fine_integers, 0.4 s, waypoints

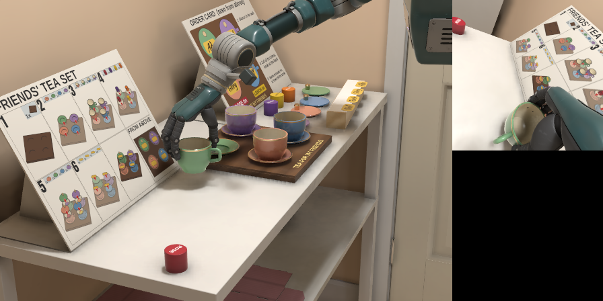R 516 -150 861, 0 0 -100, 82 57 0, 67, tips 15 5 124, 21 87 125, 4 88 125, -13 82 122, -28 84 109. Base. Camera 207 1291 1433, 15 -92 -36, -99 -16 -2
51601,-14962,86080,-14544,-27840,38,6739,1506,550,12441,2133,8747,12513,383,8830,12517,-1282,8243,12193,-2767,8405,10908,0,0,0

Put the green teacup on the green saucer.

50717,-20119,86629,-7747,-30422,111,5254,1523,1381,12447,2070,8205,12519,453,8531,12450,-1280,8194,12190,-2774,8407,10907,0,1,3
